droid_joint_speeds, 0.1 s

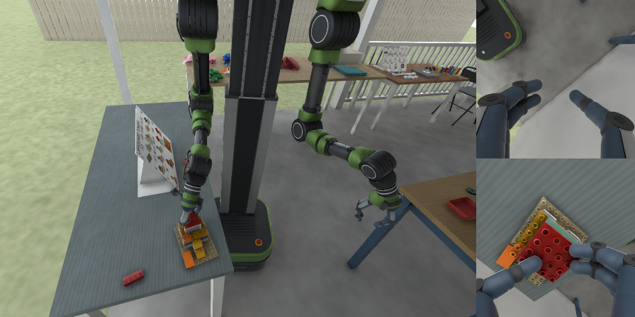R joints -3 -23 108 -22 -49 -148, 371 -241 94, 1 -3 -100, -93 36 -2, 32, tips 0 -25 126, 12 24 129, -12 25 128. L joints 20 -2 112 -22 -76 -146, 456 403 221, 1 0 -100, 57 82 0, 38, tips 0 28 146, 12 -27 146, -12 -27 147. Torso joints 737. Base. Camera 917 -137 879, -76 8 -65, 4 100 8

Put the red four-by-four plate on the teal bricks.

[0.04, -0.05, 0.21, 0.13, -0.11, -0.13, 0.87, 0.000, 0.000, 0.000, 0.000, 0.000, 0.000, 0.000, 0.000, 0.000, 0.01, -0.01, 0.01, 0.01, 0.00, -0.01, 0.71, 0.000, 0.000, 0.000, 0.000, 0.000, 0.000, 0.000, 0.000, 0.000, -0.001, 0.000, 0.000, 0.00]
